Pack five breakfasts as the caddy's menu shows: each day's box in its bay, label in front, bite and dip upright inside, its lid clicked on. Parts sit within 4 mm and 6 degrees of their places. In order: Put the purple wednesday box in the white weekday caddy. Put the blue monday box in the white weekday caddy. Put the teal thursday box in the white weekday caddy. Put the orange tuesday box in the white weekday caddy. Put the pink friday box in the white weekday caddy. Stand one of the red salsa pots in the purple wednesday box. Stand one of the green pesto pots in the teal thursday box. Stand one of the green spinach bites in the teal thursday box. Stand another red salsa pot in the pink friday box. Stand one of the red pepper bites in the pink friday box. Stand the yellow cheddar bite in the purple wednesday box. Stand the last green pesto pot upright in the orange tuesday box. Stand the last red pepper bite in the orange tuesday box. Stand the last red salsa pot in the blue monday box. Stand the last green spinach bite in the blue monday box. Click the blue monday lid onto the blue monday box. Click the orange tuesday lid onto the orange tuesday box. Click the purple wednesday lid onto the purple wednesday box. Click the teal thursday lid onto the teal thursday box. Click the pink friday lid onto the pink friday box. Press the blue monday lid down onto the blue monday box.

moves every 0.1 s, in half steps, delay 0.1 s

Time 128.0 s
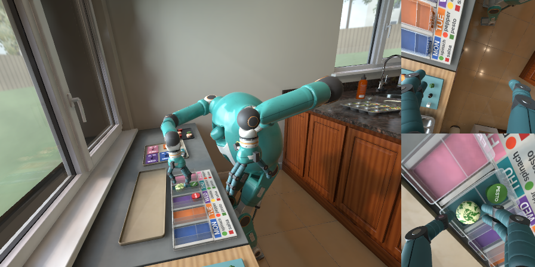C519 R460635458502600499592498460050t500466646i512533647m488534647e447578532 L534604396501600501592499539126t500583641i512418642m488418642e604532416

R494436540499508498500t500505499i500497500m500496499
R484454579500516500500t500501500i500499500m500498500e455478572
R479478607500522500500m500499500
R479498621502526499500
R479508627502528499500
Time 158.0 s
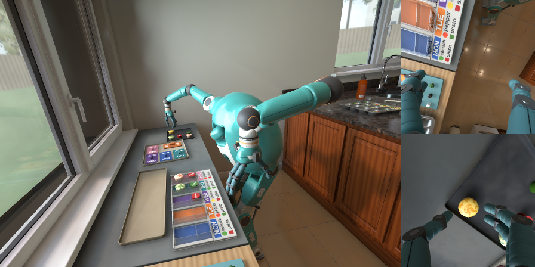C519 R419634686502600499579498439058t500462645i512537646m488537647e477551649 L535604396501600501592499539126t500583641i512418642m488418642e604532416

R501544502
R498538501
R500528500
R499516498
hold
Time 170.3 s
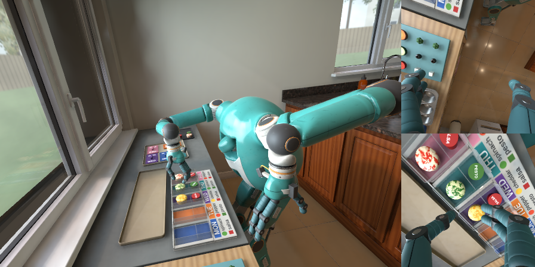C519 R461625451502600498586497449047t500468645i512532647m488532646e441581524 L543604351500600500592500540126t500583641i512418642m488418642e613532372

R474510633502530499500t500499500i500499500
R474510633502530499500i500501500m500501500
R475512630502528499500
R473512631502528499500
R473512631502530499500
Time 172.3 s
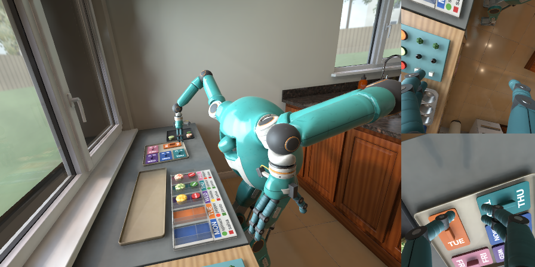C519 R452632599500600497488497401048t500467645i512532647m488532647e509524600 L544604351500600500592500540126t500583641i512418642m488418642e613532372

R512500634500530500500
R512500634500530500500
R511502632500530500500
R511502632503530501500
R512500634503532501500
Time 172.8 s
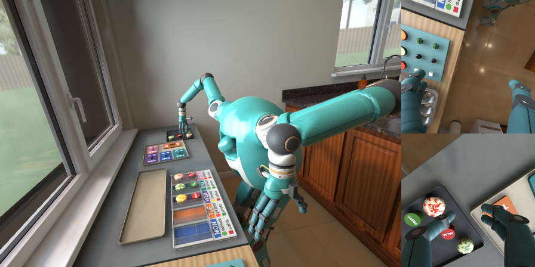C519 R456632636499600497460497408048t500467645i512532647m488532647e508531604 L543604351500600500592500540126t500583641i512418642m488418642e613532372

R513500632500530500500
R511502617500526500500e462558518
R509502598502522499500
R507500567502516499500
R502500540503510501500
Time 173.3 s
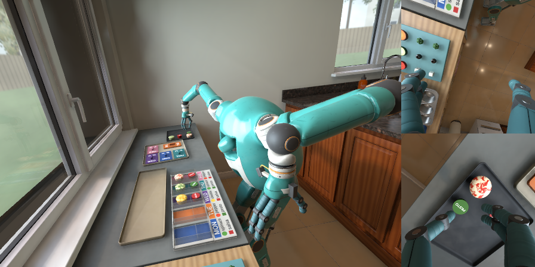C519 R459632664499600497441497420048t500467645i512532647m488532647e497545608 L543604352500600500592500540126t500583641i512418642m488418642e613532372

R500500522
hold
R502500504502500499500
hold
hold
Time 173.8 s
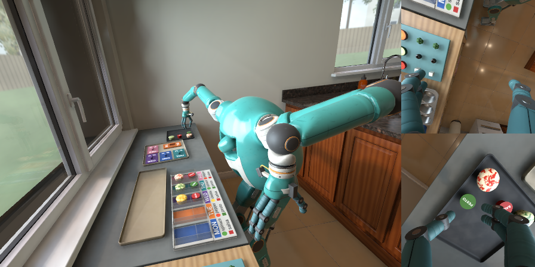C519 R459632667498600498439497421048t500467645i512532647m488532647e495546608 L543604351500600500592500540126t500583641i512418642m488418642e613532372

hold
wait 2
Re508504503
Re514508507
hold
Re514508507
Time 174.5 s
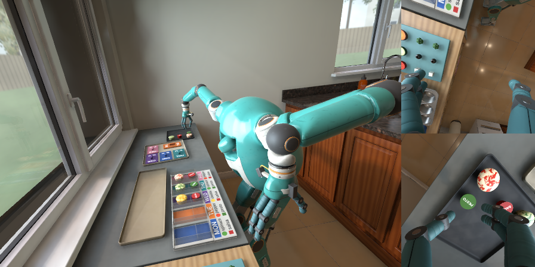C519 R459632667498600498439497421048t500467645i512532647m488532647e497547608 L543604352500600500592500540126t500583641i512418642m488418642e613532372

Re519510509
Re519512509
Re517512508
Re514514507
Re516514506
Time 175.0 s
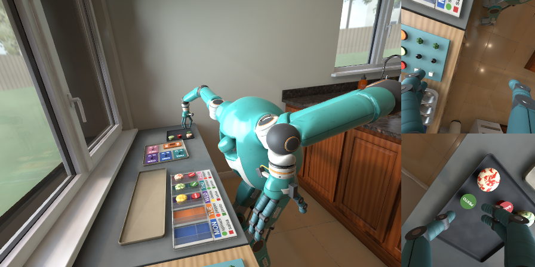C519 R459632667498600498439497421048t500467645i512532647m488532647e502550610 L543604351500600500592500540126t500583641i512418642m488418642e613532372

Re518516507
R500498500e516514506
Re514518507
Re514522507
Re513520505
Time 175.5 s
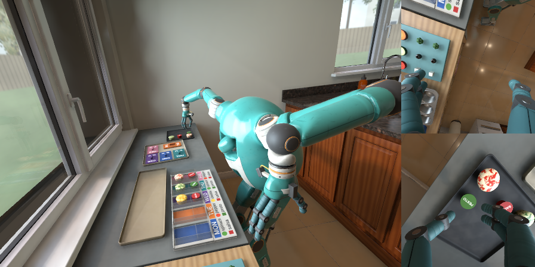C519 R459632667498600498439497421048t500467645i512532647m488532647e507555612 L543604351500600500592500540126t500583641i512418642m488418642e613532372

Re513522505
Re511526506
R501500502e512522502
Re506526504
R500502500
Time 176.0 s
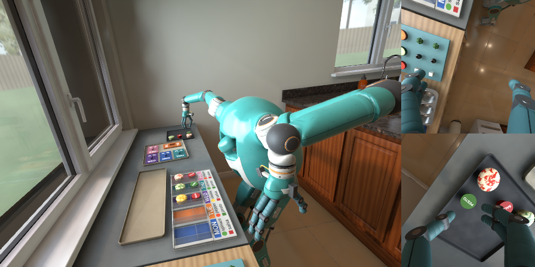C519 R460632667499600498439497421048t500467645i512532647m488532647e510562613 L543604351500600500592500540126t500583641i512418642m488418642e613532372

R499514498e506518499
R504526498
R503538497
R503542497
R502536499
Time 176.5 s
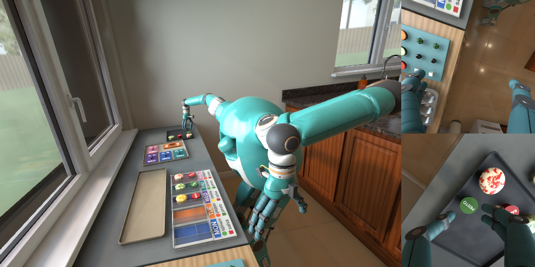C519 R460639666499600498439497421048t500467645i512532647m488532647e510567613 L543604352500600500592500540126t500583641i512418642m488418642e613532372

R500526500
hold
R500504500502500499500
R500500500i500499500m500499500
Rt500509500i500491500m500491500
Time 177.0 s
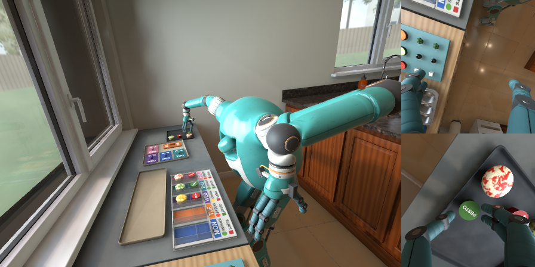C519 R460643666499600498439498421048t500467645i512532647m488532647e510568613 L543604351500600500592500540126t500583641i512418642m488418642e613532372

Rt500501500i500498500m500499500
Rt500504499i500496499m500497499
Rt500504500i500495500m500495500
Rt500504500i500495500m500495500
Rt500504500i500496500
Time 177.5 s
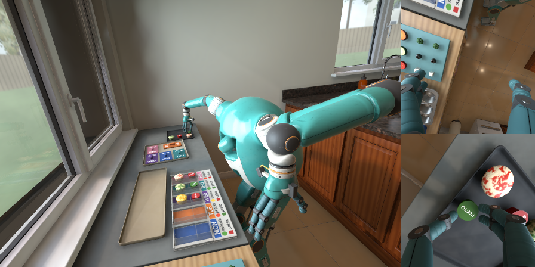C519 R460643666499600498439498421035t500473645i512526647m488525646e510568613 L543604351500600500592500540126t500583641i512418642m488418642e613532372

Rt500498500i500501500m500495500
Rt500503499i500497499m500499499
Rt500504499i500496499m500498499
Rt500505499
hold
Ri500495499
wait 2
R500488500
R500470500
R500444500
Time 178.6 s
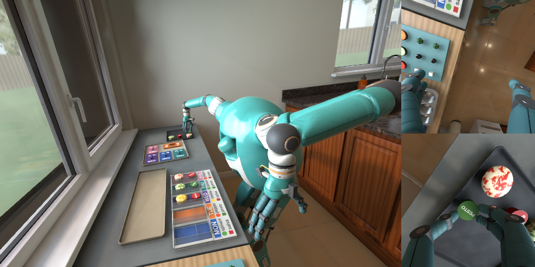C519 R460641666499600498439498421032t500474645i512525647m488521646e511567613 L543604352500600500592500540126t500583641i512418642m488418642e613532372

R501426491
R496436456
R492456421
R488474394e559460496
R485492378e540442492
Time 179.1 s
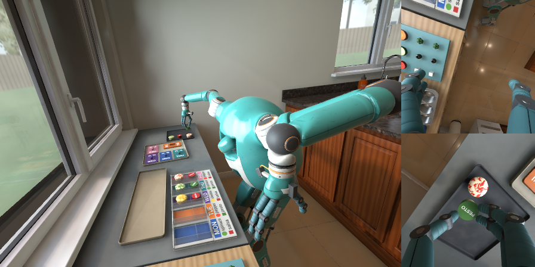C519 R459626654498600499439498421032t500474645i512525647m488521646e523557613 L544604352500600500592500540126t500583641i512418642m488418642e613532372

R485502367498498501500e526442489
R485506363
R486506365497498499500
R487506367
R485506367e485494500
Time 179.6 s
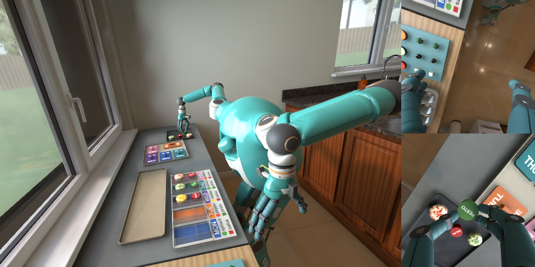C519 R454627618498600499440498420032t500474645i512525647m488521646e526546611 L544604351500600500592500540126t500583641i512418642m488418642e613532372

R485506367e472500501
R483504368e459500500
R485504367e445498499
R485504367500498500500e431500497
R485504369e418500491
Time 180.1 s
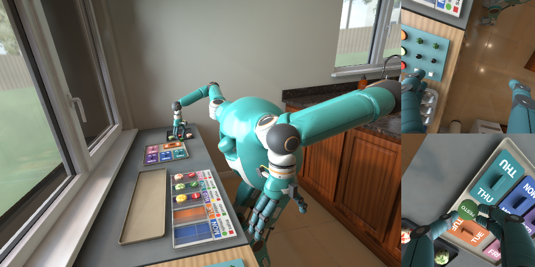C519 R449628582498600498440498420032t500474645i512525647m488521646e513546611 L543604351500600500592500540126t500583641i512418642m488418642e613532372

R485506369e406502484
R485504369
R490504369
R494504368497500499500
R501504369
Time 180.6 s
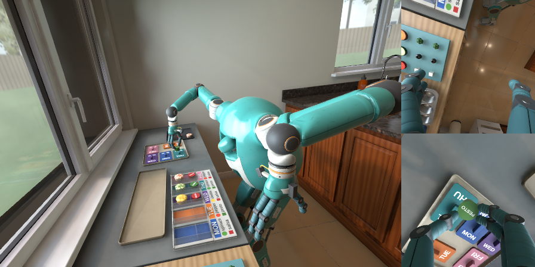C519 R445629545498600499441498419032t500474645i512525647m488521646e484547603 L543604352500600500592500540126t500583641i512418642m488418642e613533372

R507502369e390502425
R516502369500498500500e392498409
R523500371e400500399
R530502372
R535502372
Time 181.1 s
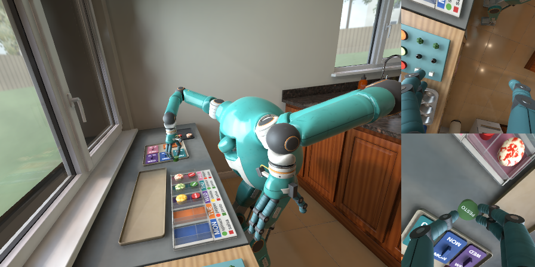C519 R449630509499600499442498419032t500474645i512525647m488521646e455548577 L543604351501600500592499540126t500583641i512418642m488418642e613533372

R540500374
R545500376
R547500376498498501500e461504367
R549500375e475502361
R549498375e489506361
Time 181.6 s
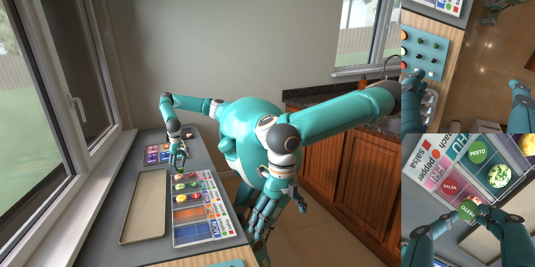C519 R460630474498600498443498418032t500474645i512525647m488521646e442549540 L543604351500600500592500540126t500583641i512418642m488418642e613532372

R550500377499498498500e503506364
R548500377
R547500376
R550500377
R548498377
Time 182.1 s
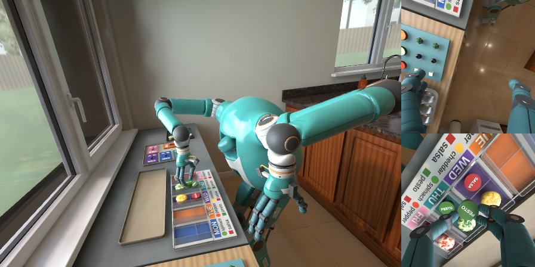C519 R473630439499600499443498418032t500474645i512525647m488521646e447553503 L543604351501600500592499540126t500583641i512418642m488418642e613532372

R542502391e550512398
R537506408e548510419
R525508437497498499500e536510446
R512510467m500499500e519510472
R503508488t500502500i500498500e506510489
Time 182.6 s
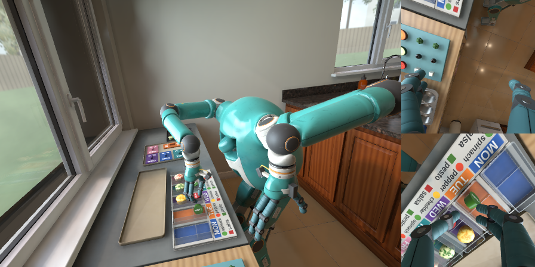C519 R483631415499600498444498417027t500477644i512521646m488521646e457556484 L544604351500600500592500540126t500583641i512418642m488418642e613532372

R502506495t500499501i500502501m500502501e502506495
Rt500501500i500499500m500500501
Rt500499501i500500501m500500501
Rt500501500i500499500m500499500
Rt500503499i500497499m500497499
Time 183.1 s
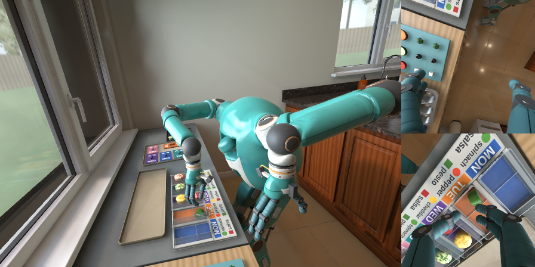C519 R483632414499600498444497417025t500478645i512520646m488521646e457557483 L543604351500600500592500540126t500583641i512418642m488418642e613533372

Rt500501500i500499500m500499500
R500500500500498500500t500501500i500498500m500498500
R502502495502488499500t500499500i500501500m500501500
R503504488504476498500t500497500i500503500m500503500
R504506483506468498500t500495500i500506500m500505500
R505506481506464498500t500496501
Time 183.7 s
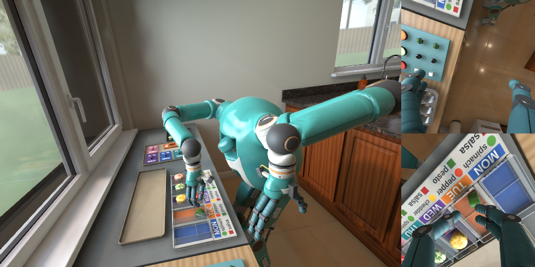C519 R484633412500600500458500409029t500477645i512522646m488522646e459559481 L543604351500600500592500540126t500583641i512418642m488418642e613533372

R505508481504462498500
R506512484504464498500
R503516492502478499500
R501518497500492500500
R501512506
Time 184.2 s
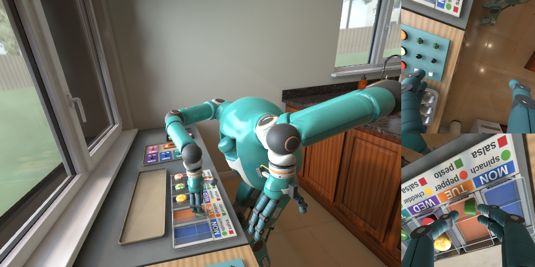C519 R485636409501600503481503402034t500474646i512525646m488525646e462563477 L543604351500600500592500540126t500583641i512418642m488418642e613533372

R503504512500498500500
R501500513500490500500
R498500510500480500500e494492507
R498500510500470500500
R499498509500462500500
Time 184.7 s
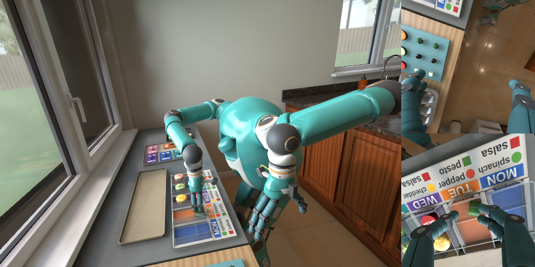C519 R485637411500600503495503400034t500474646i512525646m488525646e461562479 L543604351500600500592500540126t500583641i512418642m488418642e613533372

R497498508500460500500
R495500509500462500500
R493500509500472500500
R496498510500482500500
R498490510500490500500
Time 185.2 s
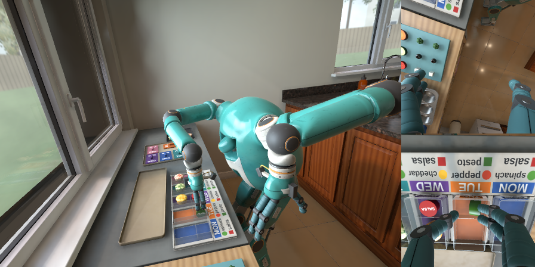C519 R484636414499600504525504403034t500474646i512525646m488525646e459562481 L543604351500600500592500540126t500583641i512418642m488418642e613533372

R497482508500494500500
R498478505
R499478503e501480502
R500484500
R499492498
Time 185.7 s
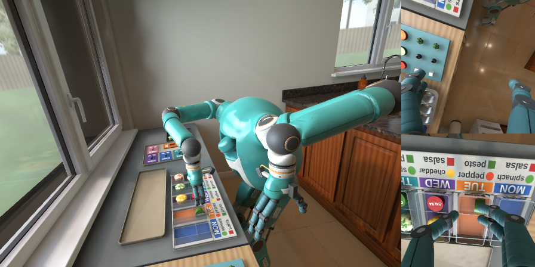C519 R483631415499600503528504404034t500474646i512525646m488525646e458558482 L544604351500600500592500540126t500583641i512418642m488418642e613532372

hold
hold
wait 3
R502502495490504498500
R503504488481508497500
R502506484479510496500
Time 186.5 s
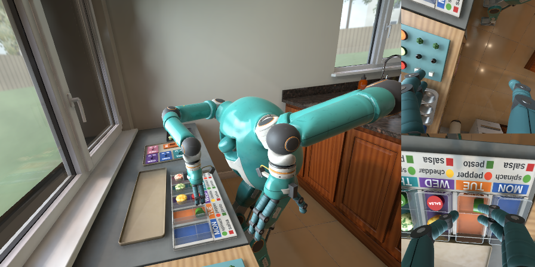C519 R484632414500600499526499403034t500474646i512525646m488525646e457559484 L544604351500600500592500540126t500583641i512418642m488418642e613532372

R504508483478510494500
R503512486480510493500
R502516488481508495500
R501520493488504497500
R501522497
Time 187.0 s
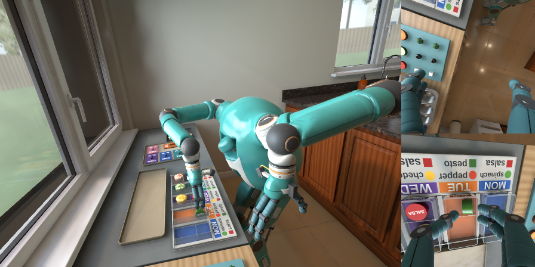C519 R484635410503598480517480404034t500474646i512525646m488525646e453563489 L543604351500600500592500540126t500583641i512418642m488418642e613533372

R502516495
R502510490
R502504488
R500502489
R502500490
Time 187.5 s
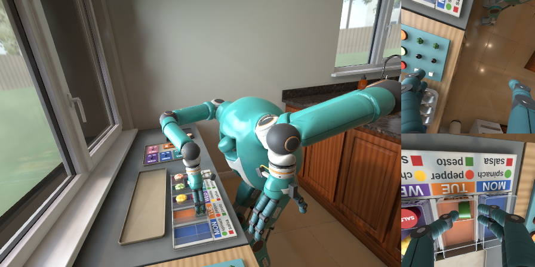C519 R485638408504598479517479404034t500474646i512525646m488525646e454565487 L543604351500600500592500540126t500583641i512418642m488418642e613532372

R502500490
hold
hold
hold
hold
R499500498
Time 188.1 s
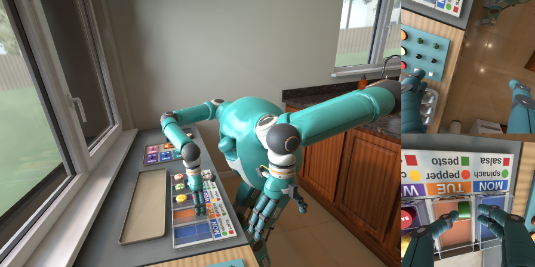C519 R485638406504598479517479404034t500474646i512525646m488525646e455566486 L543604351500600500592500540126t500583641i512418642m488418642e613532372

hold
hold
hold
R501498502512500503500
R501496506527500506500
R501496506533498506500
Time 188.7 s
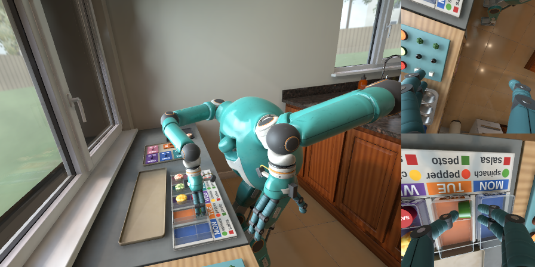C519 R485638406502599486517486403034t500474646i512525646m488525646e458565482 L543604352500600500592500540126t500583641i512418642m488418642e613532372

R501496506530498505500
R499498509519500503500
R498498512e503488497
R497498514
R497498514
